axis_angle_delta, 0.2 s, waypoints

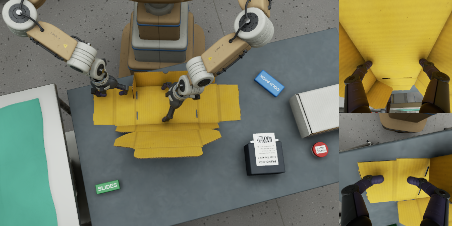R 416 -157 19, 10 15 -98, -6 99 14, 48, tips 0 -32 130, 0 32 130. L 442 39 18, 2 -38 -92, 100 6 0, 109, tips 0 63 146, 0 -63 146. Base. Camera 790 71 1280, -24 -1 -97, -4 100 0

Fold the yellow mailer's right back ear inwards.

right position: 0.1 -1.1 0.2; rotation: -0.17 0.97 0.20 0.1; gripper: 4.8; thumb: 0.0 0.0 0.0; index: 0.0 0.0 0.0
left position: -0.1 0.1 -0.9; rotation: 0.89 -0.39 0.24 0.5; gripper: 9.4; thumb: 0.0 -0.3 0.1; index: 0.0 0.9 0.2
base: 0.0 0.0 0.0
